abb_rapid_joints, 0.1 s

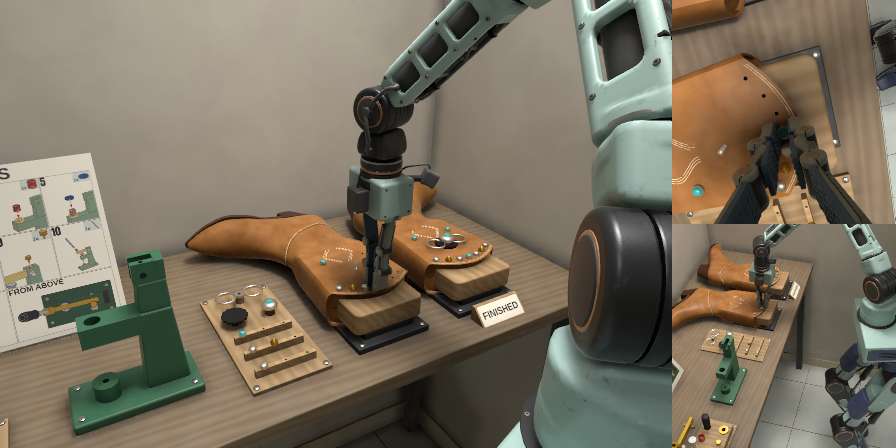R joints 58 43 41 106 142 -45 110, 460 -221 896, 1 0 -100, -96 29 -1, 11. Torso joints 379. Base. Camera -23 380 1345, 63 -65 -42, -72 -69 0
MoveAbsJ [58.2,42.5,40.6,106.1,141.9,-45.2,109.9], vmax, fine, tool0;
g_MoveTo 11.4;
Set_torso [378.5];
Set_base [0.0,0.0,0.0];

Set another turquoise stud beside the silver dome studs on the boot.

g_MoveTo 21.6;
